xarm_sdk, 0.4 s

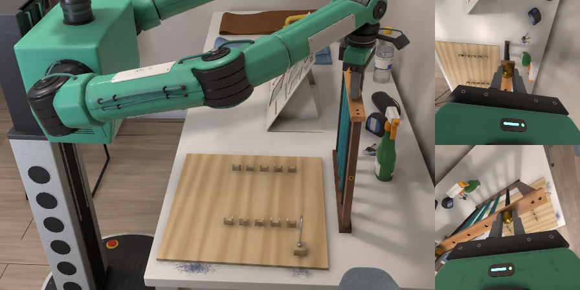R 739 -81 1128, 1 1 -100, -35 -94 -1, 22. L 739 172 1128, 1 0 -100, 99 -10 1, 22. Base. Camera 580 -1228 1757, -13 81 -57, 99 12 -5
right.set_servo_cartesian([739.0, -80.6, 1128.4, -179.6, -0.3, -20.4])
right.set_gripper_position(170)
left.set_servo_cartesian([739.2, 172.4, 1128.4, 179.6, 0.0, 84.1])
left.set_gripper_position(171)
base.move(0.0, 0.0, 0.0)

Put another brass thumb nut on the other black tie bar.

right.set_servo_cartesian([739.3, -80.6, 1127.4, -179.6, 0.3, -64.3])
right.set_gripper_position(91)
left.set_servo_cartesian([738.5, 172.4, 1127.3, 179.3, -0.5, 39.7])
left.set_gripper_position(95)
base.move(0.1, 0.0, 0.0)
